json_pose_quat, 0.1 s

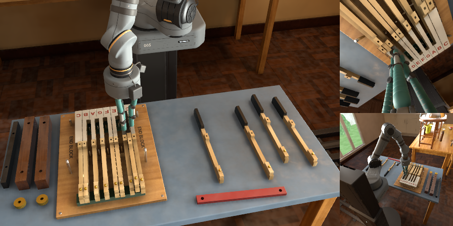R 419 -136 78, 0 -3 -100, 0 -100 3, 17. Base. Camera 1219 -151 840, -72 14 -67, 19 98 0
{"arm": {"position": [0.419, -0.136, 0.078], "rotation": [0.013, 1.000, 0.001, -0.001], "gripper": 0.017}, "base": [0.000, 0.000, 0.000]}

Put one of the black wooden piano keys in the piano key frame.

{"arm": {"position": [0.419, -0.136, 0.072], "rotation": [0.013, 1.000, 0.001, 0.000], "gripper": 0.012}}
